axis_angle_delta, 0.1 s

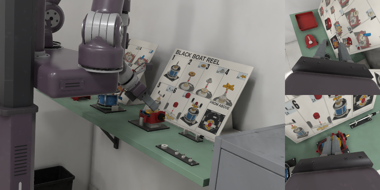R 393 -42 81, 71 -19 -68, -27 -96 0, 6. L 425 290 217, 35 61 -71, 87 -50 -1, 40. Base. Camera -615 -1272 511, 59 77 -24, 80 -59 8

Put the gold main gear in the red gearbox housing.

right position: 0.0 0.0 -0.1; rotation: -0.15 0.97 -0.20 0.1; gripper: 2.1
left position: 0.0 0.0 0.0
base: 0.0 0.0 0.0
